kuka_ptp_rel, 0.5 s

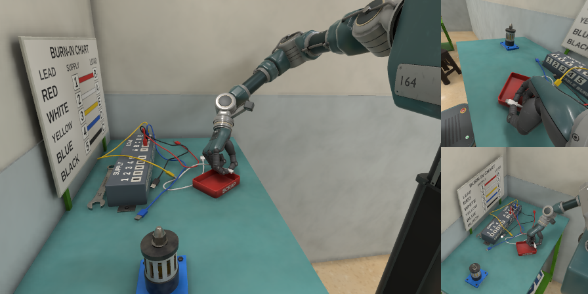R joints 30 81 -66 101 132 -39 -49, 368 -263 839, -30 37 -88, 76 65 2, 2, tips 19 34 106, 18 56 108, 7 46 62, -10 43 56, -22 42 51. Torso joints 740. Base. Camera 516 367 1194, -17 -91 -39, -98 17 4

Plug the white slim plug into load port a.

PTP_REL {A1 -0.17, A2 -0.19, A3 -0.05, A4 -0.16, A5 0.02, A6 0.14, A7 -0.20}
GRIP(0.0)
SET_thumb({thumb_x -0.7, thumb_y -4.0, thumb_z 1.7})
SET_index({index_x -0.3, index_y 2.6, index_z 1.7})
SET_middle({middle_x 0.0, middle_y -1.3, middle_z 2.2})
SET_ring({ring_x 0.1, ring_y 0.0, ring_z 1.1})
SET_little({little_x -0.4, little_y 0.0, little_z 1.0})
